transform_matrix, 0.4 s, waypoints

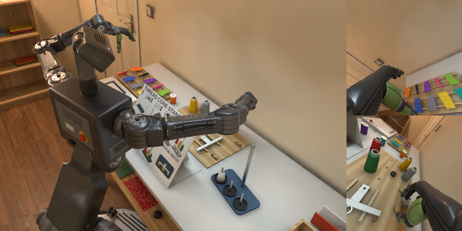R 594 -278 89, -1 0 -100, 41 91 0, 42, tips 15 18 124, 24 75 126, 6 76 125, -10 40 66, -22 38 59. L 543 371 330, 26 0 -96, -96 1 -26, 96, tips 15 12 123, 21 -106 124, 4 -106 125, -13 -107 122, -28 -104 102. Base. Camera -474 -771 1008, 62 49 -61, 63 -78 2
right matrix: -0.913 0.408 -0.012 0.594 0.408 0.913 0.002 -0.278 0.012 -0.003 -1.000 0.089; gripper: 0.042; thumb: 0.015 0.018 0.124; index: 0.024 0.075 0.126; middle: 0.006 0.076 0.125; ring: -0.010 0.040 0.066; little: -0.022 0.038 0.059
left matrix: -0.006 -0.964 0.265 0.543 -1.000 0.005 -0.002 0.371 0.000 -0.265 -0.964 0.330; gripper: 0.096; thumb: 0.015 0.012 0.123; index: 0.021 -0.106 0.124; middle: 0.004 -0.106 0.125; ring: -0.013 -0.107 0.122; little: -0.028 -0.104 0.102
base: 0.000 0.000 0.000

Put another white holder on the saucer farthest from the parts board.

right matrix: -0.660 0.751 -0.002 0.654 0.751 0.660 -0.001 -0.245 0.000 -0.002 -1.000 0.081; thumb: 0.015 0.019 0.124; little: -0.021 0.038 0.059
left matrix: -0.006 -0.965 0.264 0.543 -1.000 0.005 -0.002 0.371 0.000 -0.264 -0.965 0.330
